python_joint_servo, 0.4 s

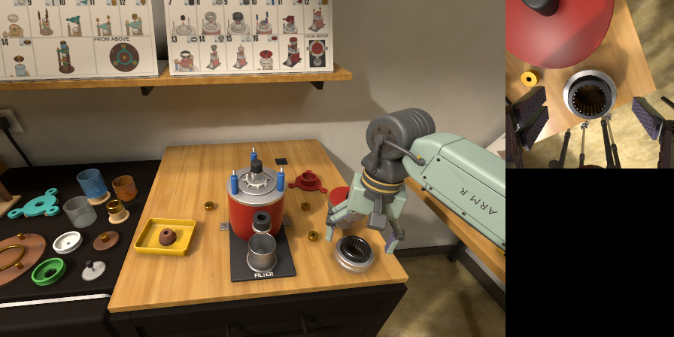R joints 94 103 -73 115 -71 99 -132, 572 -228 61, 0 0 -100, -39 -92 0, 103. Torso joints 619. Base. Head -1 35. Camera 244 -1 475, 82 -2 -57, -2 -100 0
arm.servo_j([1.633, 1.803, -1.281, 2.013, -1.231, 1.725, -2.301])
arm.gripper.move(0.103)
torso.move(0.619)
base.move(0.000, 0.000, 0.000)
head.move(-0.018, 0.612)

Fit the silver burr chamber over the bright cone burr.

arm.servo_j([1.638, 1.764, -1.334, 2.048, -1.287, 1.688, -2.292])
arm.gripper.move(0.087)
head.move(-0.020, 0.611)
